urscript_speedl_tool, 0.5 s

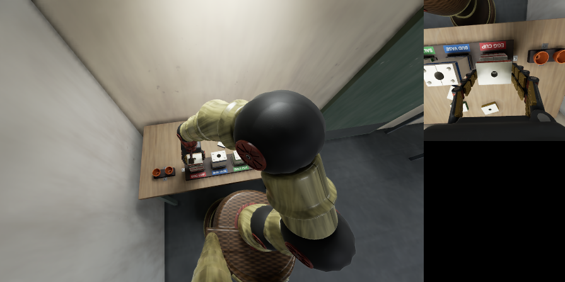R -97 751 307, 0 100 -1, -99 0 -14, 83. Camera 1723, 0 87 49, 100 0 0

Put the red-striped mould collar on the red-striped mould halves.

speedl(in_tool([0.003, -0.001, 0.027, 0.01, 0.00, -0.03]), a=5)
rq_move(109)
